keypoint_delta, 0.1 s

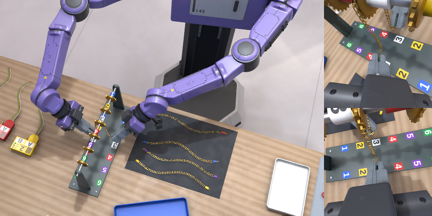R -225 1454 672, 61 77 -20, -31 0 -95, 3. L -129 1456 646, -68 63 -37, -8 44 90, 3. Camera 1524, 2 88 47, 100 -2 0

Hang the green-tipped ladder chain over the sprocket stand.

R500500500511500535488501465 L500499500497517533503484467
